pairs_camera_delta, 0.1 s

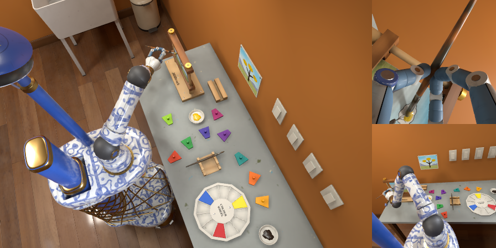R -136 -414 1651, 41 -79 45, -13 -54 -83, 4, tips 0 -13 145, 5 6 143, -5 7 142. Base. Camera 2285, -8 -43 -90

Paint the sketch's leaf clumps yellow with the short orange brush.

position x=-3 y=-6 z=+3 rotation rx=+0.0 ry=-0.1 rz=-0.1 grip=+2 thumb thumb_x=+0 thumb_y=+19 thumb_z=-11 index index_x=-17 index_y=-13 index_z=-15 middle middle_x=+16 middle_y=-13 middle_z=-14
